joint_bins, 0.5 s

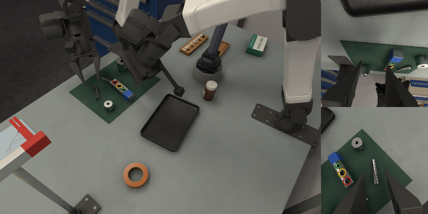R joints -28 -18 147 45 57 102, 292 -278 56, 33 44 -83, 79 -62 -2, 42. L joints 69 24 93 34 73 -32, 200 -137 61, -11 -54 -83, 97 -25 3, 51. Camera 582 162 559, -52 -32 -80, -54 84 2

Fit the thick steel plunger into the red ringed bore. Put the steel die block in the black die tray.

128 128 128 128 128 128 143 111 151 93 138 117 127 173
